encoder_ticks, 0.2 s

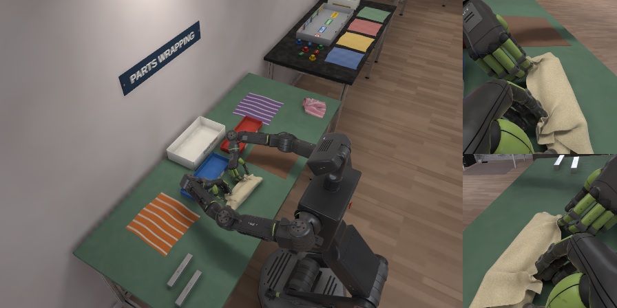R joints 70 18 -63 46 114 -105 -45, 469 -98 39, -67 0 -74, 0 100 0, 38, tips 15 20 124, 21 73 126, 4 73 126, -12 73 122, -28 75 110. L joints 72 10 -62 34 112 -107 -47, 482 67 40, -69 0 -73, 0 100 0, 38, tips 15 -20 124, 21 -73 125, 4 -73 125, -12 -74 121, -27 -76 109. Torso joints 342. Base. Camera -80 890 1407, 37 -58 -73, -85 -53 -1
2841,2252,1334,2566,3350,849,1541,38,15,20,124,21,73,126,4,73,126,-12,73,122,-28,75,110,2870,2159,1338,2431,3321,831,1509,38,15,-20,124,21,-73,125,4,-73,125,-12,-74,121,-27,-76,109,342,0,0,2048

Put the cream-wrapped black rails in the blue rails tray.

2852,2255,1337,2566,3340,854,1528,38,15,21,124,21,73,125,4,73,125,-13,74,122,-28,76,110,2877,2171,1343,2451,3313,846,1498,39,15,-19,124,21,-73,125,4,-73,125,-12,-74,121,-27,-75,109,342,0,0,2048
